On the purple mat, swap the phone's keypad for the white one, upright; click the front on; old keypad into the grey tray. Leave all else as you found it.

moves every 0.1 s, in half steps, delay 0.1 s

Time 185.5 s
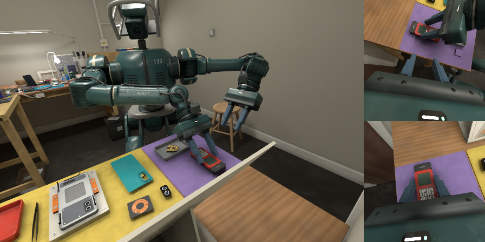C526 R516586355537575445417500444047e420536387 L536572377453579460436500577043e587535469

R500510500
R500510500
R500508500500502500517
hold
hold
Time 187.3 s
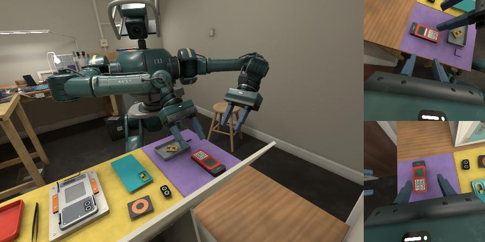C526 R504573360542576451423501436064e406529384 L536572377452579460436500577043e587535469

R466470514502492504500
R483484507
hold
hold
hold
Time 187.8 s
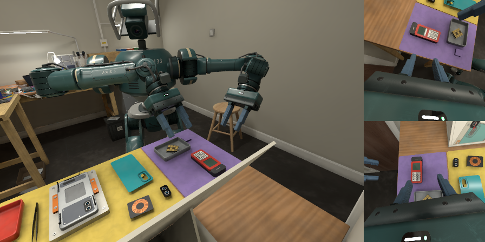C526 R496566363543578455428500431064e397525384 L536572377453579460436500577043e587535469

hold
hold
hold
hold
hold
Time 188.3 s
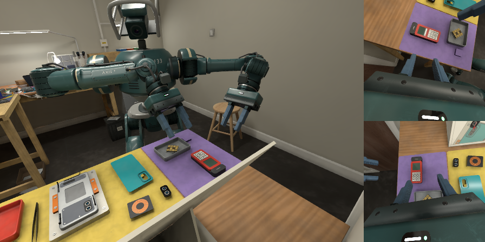C526 R496566363543578455428500431064e397525384 L536572377453579460436500577043e587535469

hold
hold
hold
hold
hold
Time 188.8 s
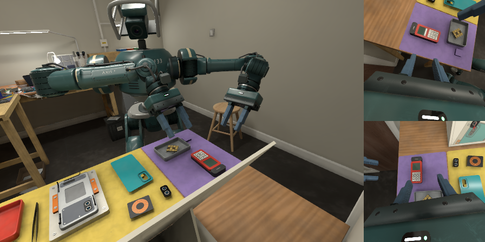C526 R496566363543578455428500431064e397525384 L536572377453579460436500577043e587535469

done
